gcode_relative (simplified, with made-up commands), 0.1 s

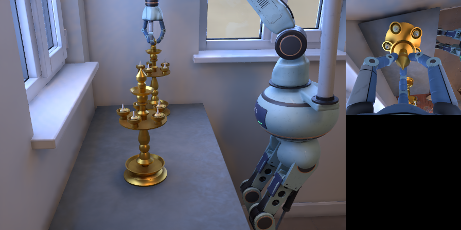R 529 -214 351, 0 -1 -100, -77 64 0, 28, tips 0 -22 147, 19 10 147, -19 11 146. Base. Camera 525 1345 648, -5 -92 -39, -100 5 -1

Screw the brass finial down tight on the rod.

G91 G1 X0.1 Y-0.4 Z-0.1 A0.0 B0.0 C-2.7 S10.9
M100 (thumb) 0.0 5.2 -3.5
M100 (index) -7.3 -4.6 -4.8
M100 (middle) 7.3 -4.6 -4.9
